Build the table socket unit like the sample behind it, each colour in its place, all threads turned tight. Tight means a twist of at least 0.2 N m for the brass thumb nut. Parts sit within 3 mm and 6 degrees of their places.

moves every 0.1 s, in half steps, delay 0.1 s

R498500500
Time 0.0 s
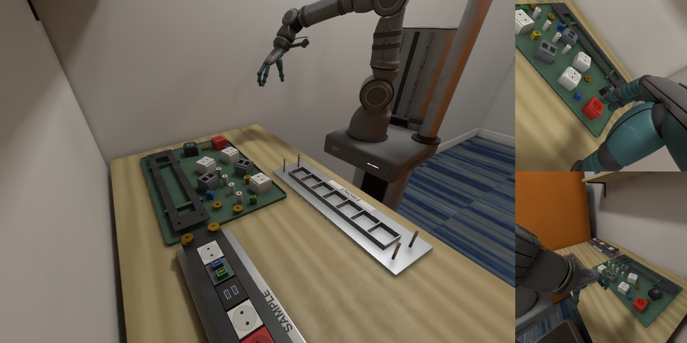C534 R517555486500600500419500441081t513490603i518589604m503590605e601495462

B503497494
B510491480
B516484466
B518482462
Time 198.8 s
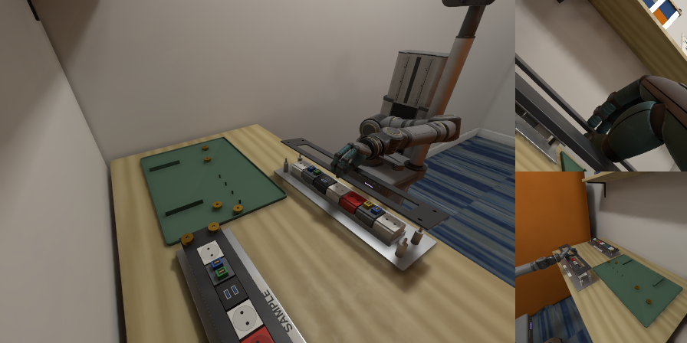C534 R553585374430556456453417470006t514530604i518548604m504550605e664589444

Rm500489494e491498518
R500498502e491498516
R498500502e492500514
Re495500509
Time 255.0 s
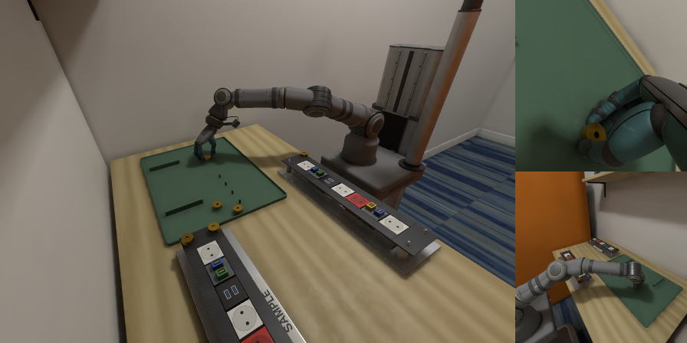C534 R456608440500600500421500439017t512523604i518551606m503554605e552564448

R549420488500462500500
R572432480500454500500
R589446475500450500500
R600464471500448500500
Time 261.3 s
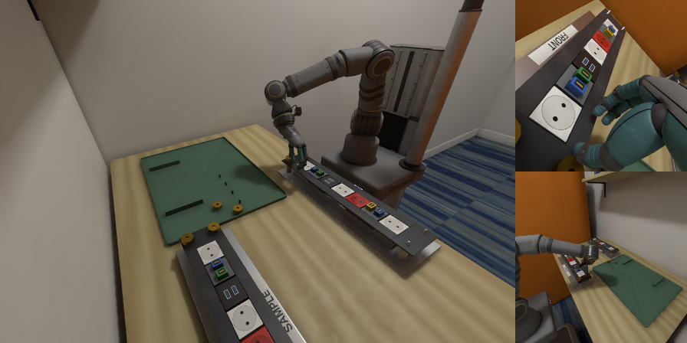C534 R531598408502600496540495409036t515518604i518566605m503567606e591533447

R476502528t495494501
R488502535t497491501
R502502534t500489501
R513502530t502489501
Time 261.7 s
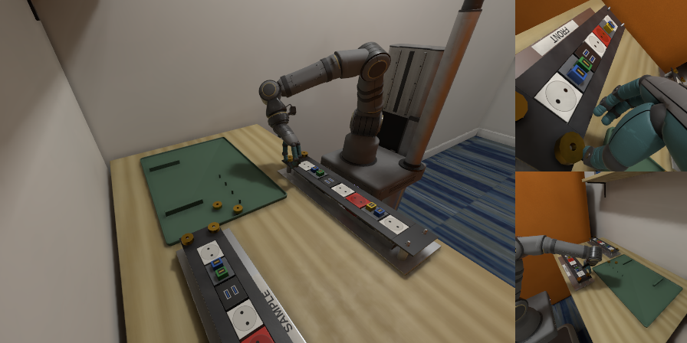C534 R528598412502600496540495409036t507518604i518566605m503567606e589534445

R522500523t505491501
R529500513t508495501e523486518
R529498501t509499501
R526500487t506502500
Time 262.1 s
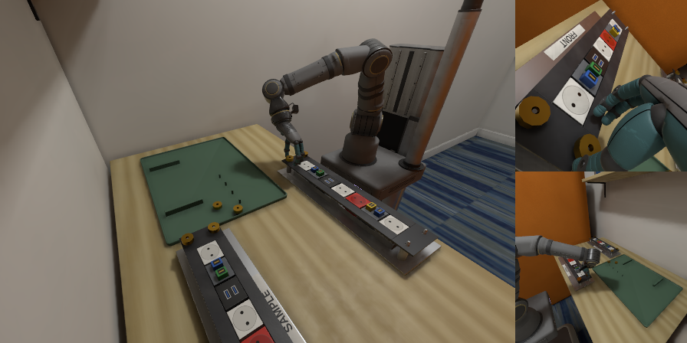C534 R532598415502600496540495409048t512506605i518566605m503567606e592532449

R521500478t504504500
R513500469t502505500
R498500466t500505500
R486500468t498505500
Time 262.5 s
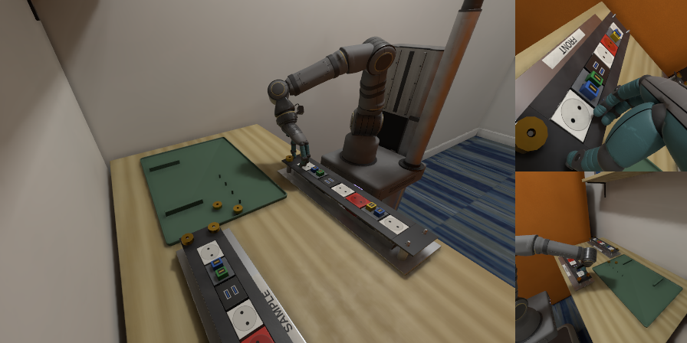C534 R534598411502600496540495409045t517509605i518566605m503567606e593531450

R472500478t496504500
R464500490t493504499
R463500506t491501499
R467500520t491497500
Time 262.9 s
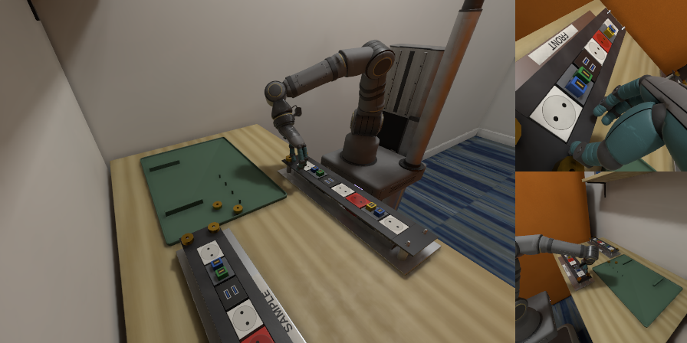C534 R531598408502600496540495409036t518518604i518566605m503567606e591533446

R477502530t492493500
R488502537t495491501
R500502535t498489501
R511502531t502489501
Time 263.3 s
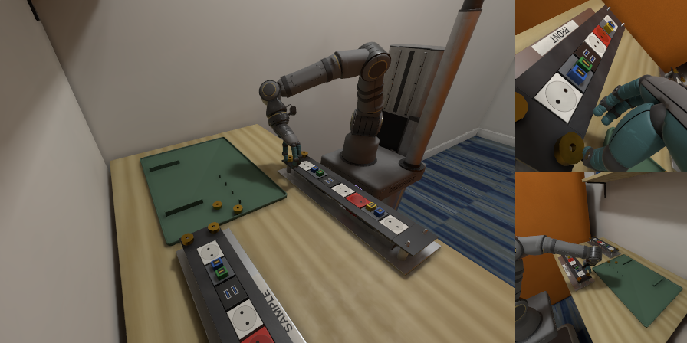C534 R528598411502600496540495409037t507518603i518566605m503567606e589534445

R522500523t505491501
R529500513t507494501
R529498503t508498501
R527500489t506502500
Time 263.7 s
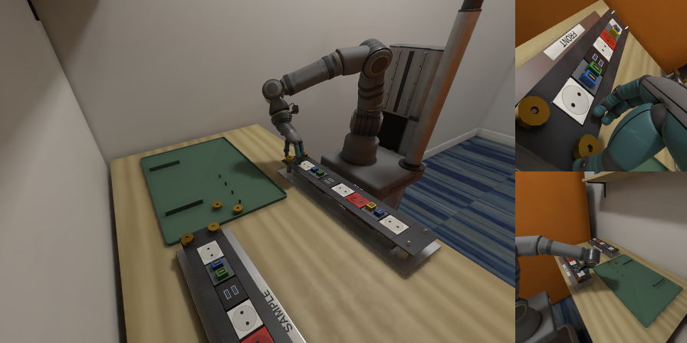C534 R531598415502600496540495409049t510505604i518566605m503567606e591532448

R521500478t505504500
R513500471t503505500e509500494
R501500467t501506500e501508480
R486500468t498506500
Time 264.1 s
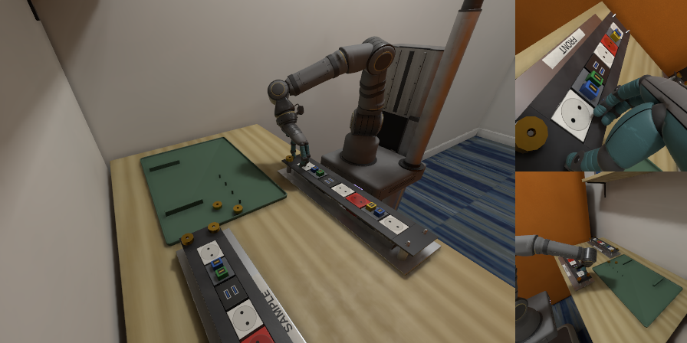C534 R534598412502600496540495409047t517508604i518566605m503567606e593531451

R472500476t497506500
R464500490t493505500
R463500506t491502500
R467500520t490498500
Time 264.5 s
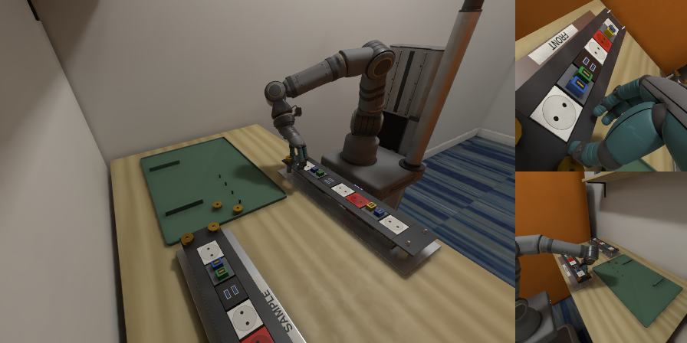C534 R531598408502600496540495409036t518518604i518566605m503567606e591533446

R475502531t492494500
R486502535t495491500
R500502536t498489501
R512502532t501489501
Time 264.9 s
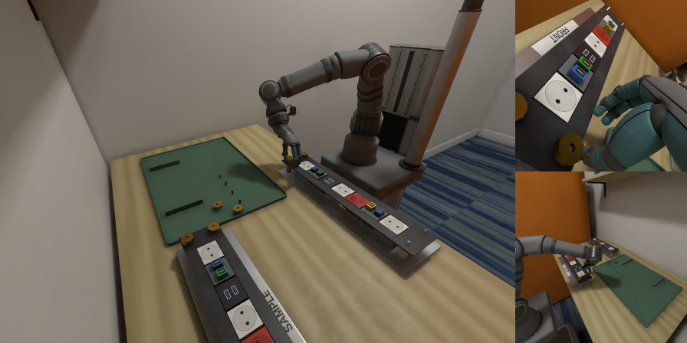C534 R528598412502600496541495409037t506517603i518566605m503567606e589534445

R522500525t505490501
R529500513t507494501
R531500501t508498501
R527500489t506501500
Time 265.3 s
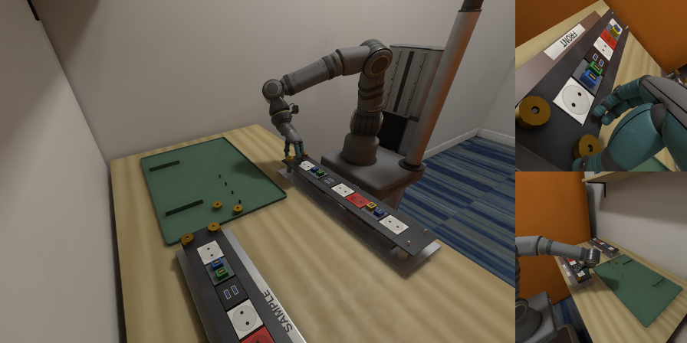C534 R531598415502600496540495409049t510505604i518566605m503567606e591532448

R521500478t504504500
R511498472t502505500
R498500466t500506500
R486500468t499506500e491512469
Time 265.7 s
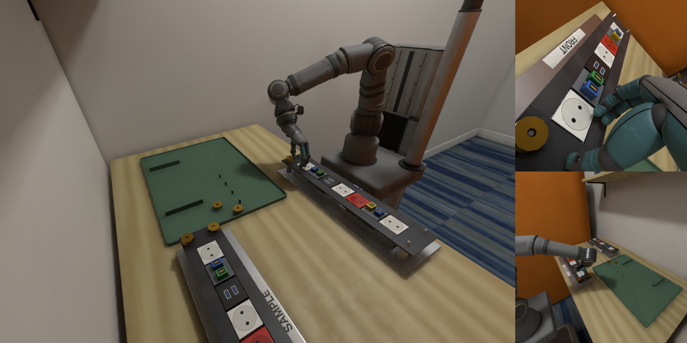C534 R534598412502600496540495409047t517507605i518566605m503567606e593531451

R474500476t496507500e483518462
R464500490t493506500
R461500507t491503499
R467502520t491499499
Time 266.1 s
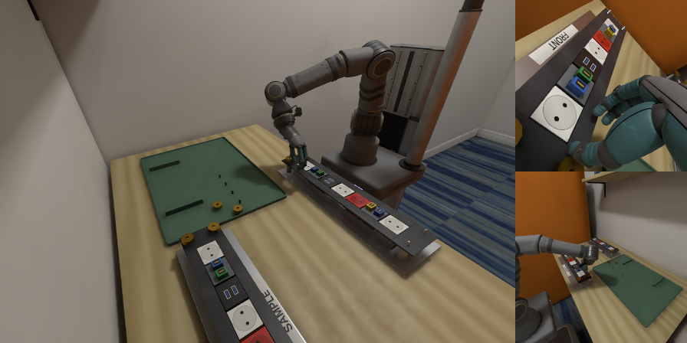C534 R531598408502600496540495408036t518518604i518566605m503567606e591533446

R477502530t492495500
R488502535t494491501
R500502535t497488501
R510502533t501487501
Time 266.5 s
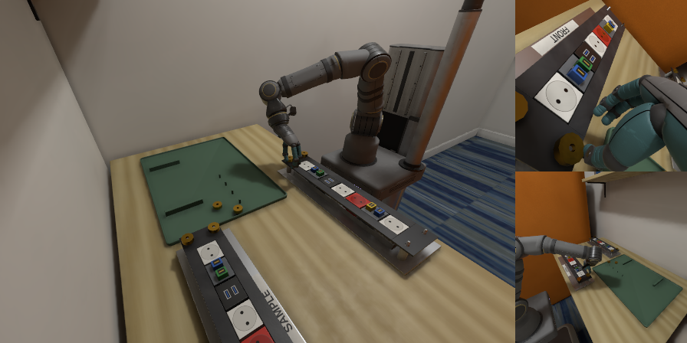C534 R528598411502600496540495409034t507520603i518566605m503567606e589534445

R506504534505500503500t504488501
R500504535509500505500t508492501
R494504525511500504500t507498501
R494502515t504503500
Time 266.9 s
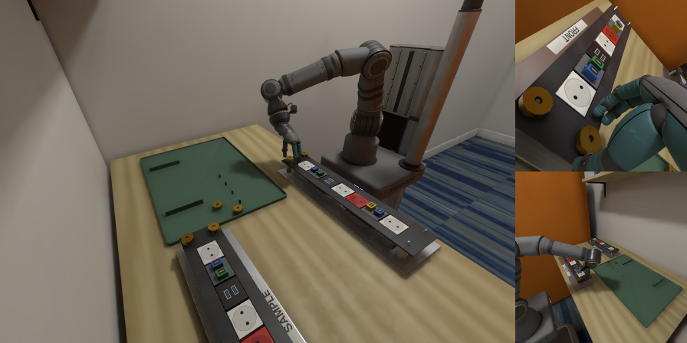C534 R529599417501600498540498409047t510507604i518566605m503567606e590533447

Rt501505500
hold
hold
hold
R505498493493500497500t500501500
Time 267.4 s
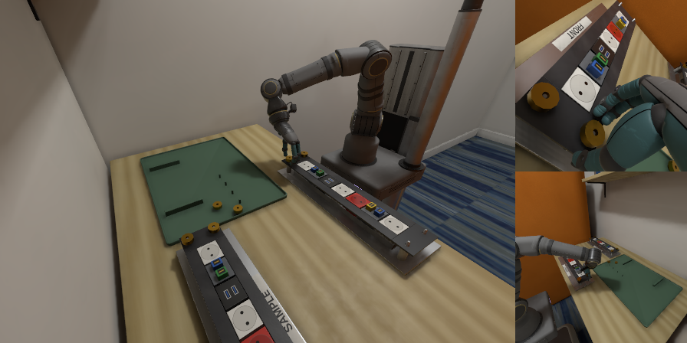C534 R528599418500600501540501409043t513511604i518566605m503567606e590533447

R512496486489500496500
R519496482489500496500
R524496486
R526498485
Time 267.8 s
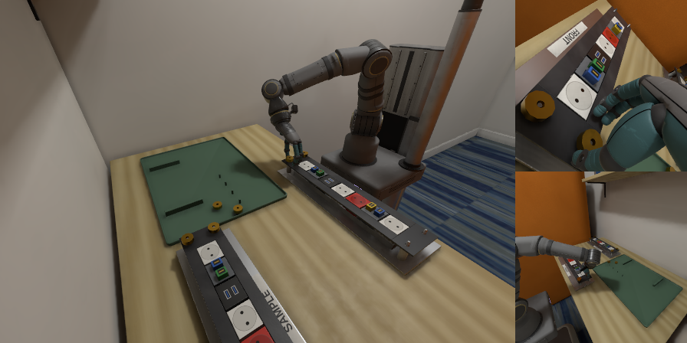C534 R530599416502600496540496409043t513511604i518566605m503567606e590532448

R524500484
R520500476t500504500
R513500469
R500500464t499507500e500508478
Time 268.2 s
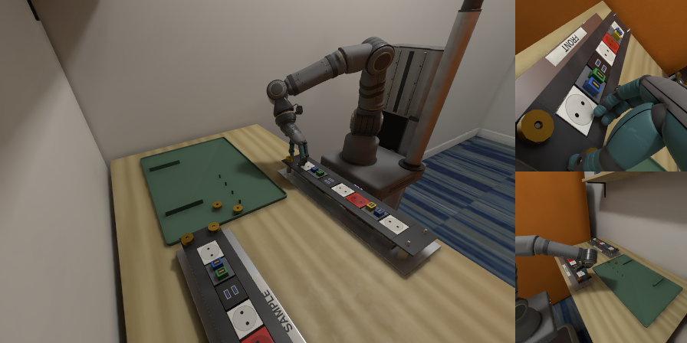C534 R534598413502600496540495409047t514507605i518566605m503567606e593531451

R486500464t498508500
R473500474t496508499
R463500488t492505499
R463502506
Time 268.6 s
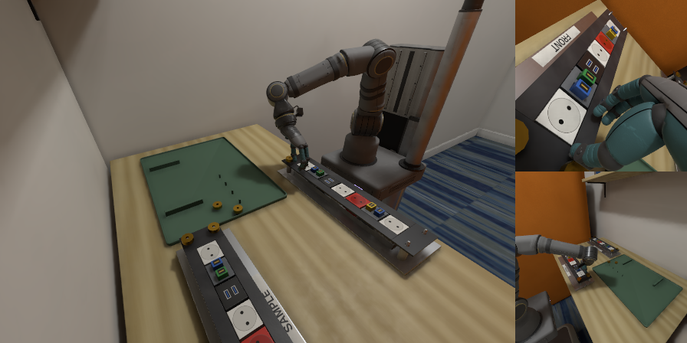C534 R533598408502600496540495409037t517517604i518566605m503567606e592532447

R467502520t493497500
R476502528t495495500
R488502535t497492501
R502502534t500490501
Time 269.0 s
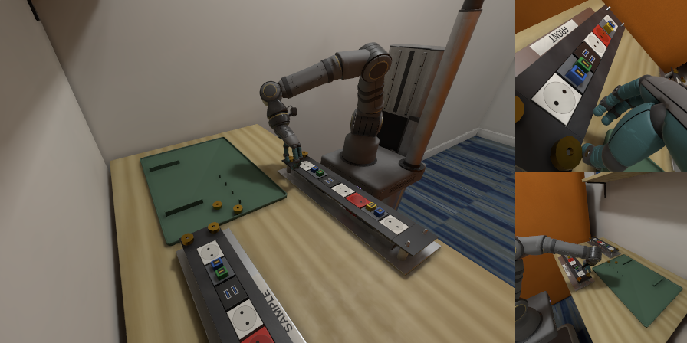C534 R528598410502600495541495409034t508521603i518566605m503567606e589534444

R511502531t502489501
R522500523t505490501
R529500513t508494501
R531500501t509498501
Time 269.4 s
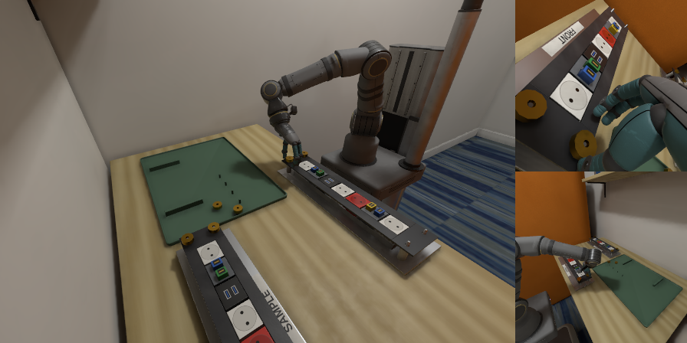C534 R530599415502600495540495409047t507508604i518566605m503567606e590533447

R527500489t507501501
R521500478t505504501
R511500472t502504500
R499500468t500505500
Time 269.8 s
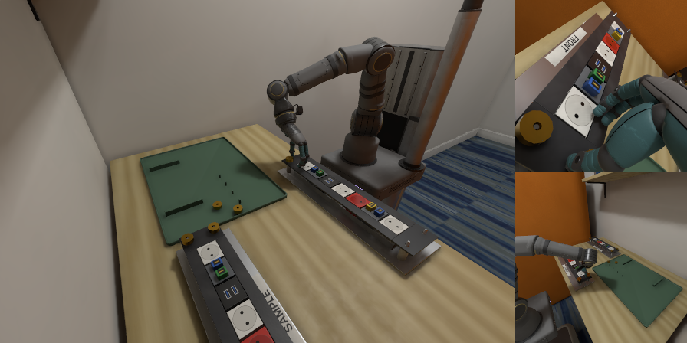C534 R534599413502600496540495409047t516507605i518566605m503567606e593531450

R486500468t498505500
R474500476t497505500
R463500488t493505500e476522464
R462500504t490502499e475520470
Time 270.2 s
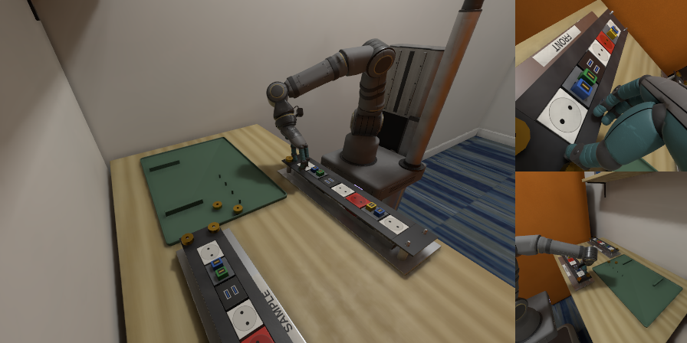C534 R533599408502600496540495409040t521514605i518566605m503567606e592532448

R465502518t490498499
R469502518t491494500
R472502513t494490500
R479502520t497489501
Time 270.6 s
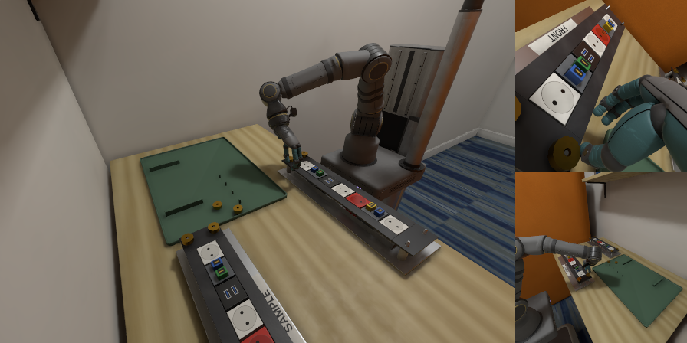C534 R528599410502600496540495409035t510519604i518566605m503567606e589535444

R489500532t501495500
R505500544504500501500t504499500
R516502546509500505500t504501500
R516502534511500504500
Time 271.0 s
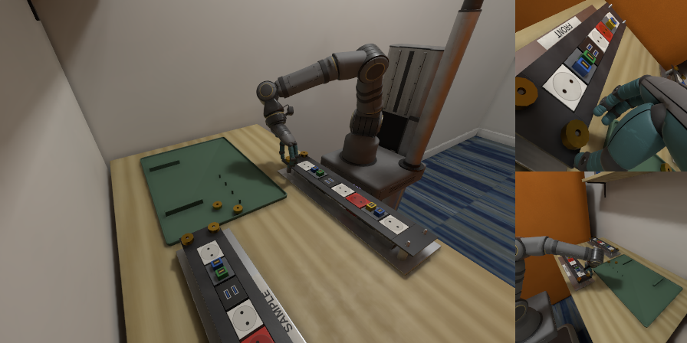C534 R526599414502600496540496409043t511511604i518566605m503567606e587535444

hold
R504500510
hold
hold
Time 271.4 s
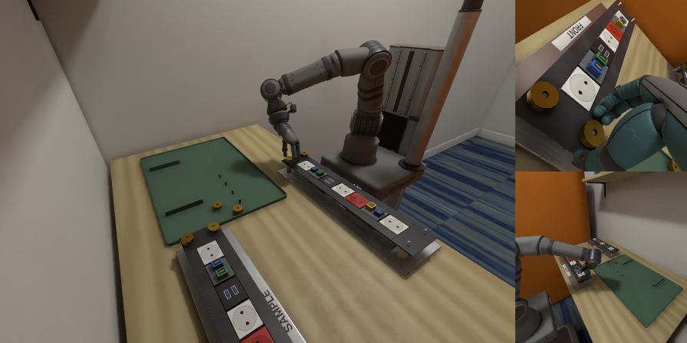C534 R528599418500600501540501408042t512512604i518566605m503567606e590533447

hold
R498500500498486500500
R498498500498470500500
R498500500498460500500
R498500500500454500500
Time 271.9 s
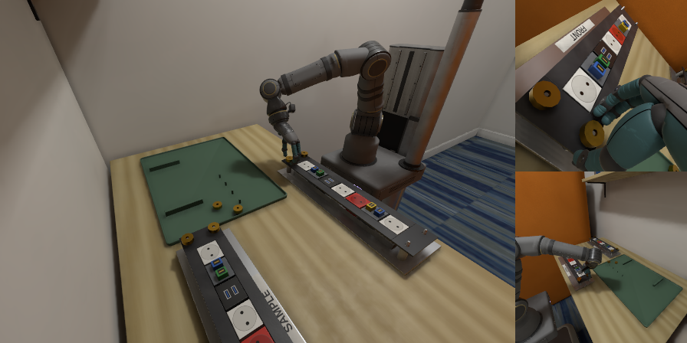C534 R528599418500600500548500412042t512512604i518566605m503567606e588534445

R498500500500452498500e471524473
R498500500500446498500t500503500i500498500m500496499
R500500500500422498500m500498499
R500500500500402500500t501512499i500492500m501495499e452530490
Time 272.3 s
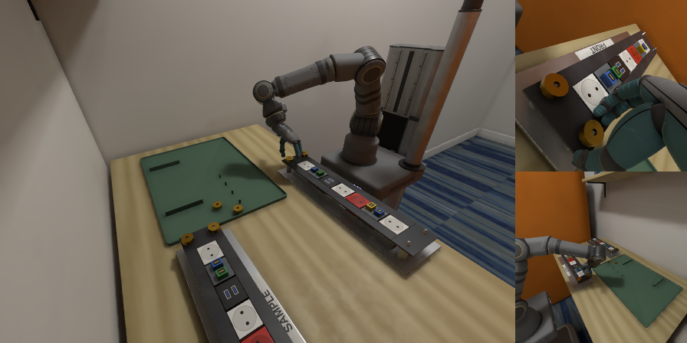C534 R528599418500600500567500426041t512512604i518566605m503566606e584537442

R500500502500416500500t500503500i500497500m500498500
R498498502t501509499i500494499m500496500
Rt500497501i500501501m500500501
Rt500499501i500499501m500498501
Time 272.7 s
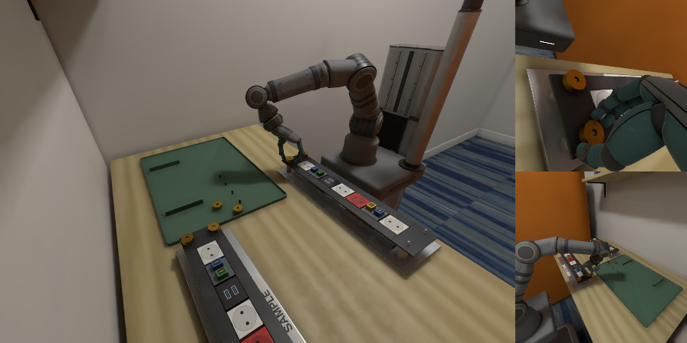C534 R528599418500600500593500463027t513521604i518560605m503561605e578541441

Rt499502500i500497500m500495500
Rt500504500i500493500e497496509
Rt500505500i500494500m500494500
Ri500495500m500495500
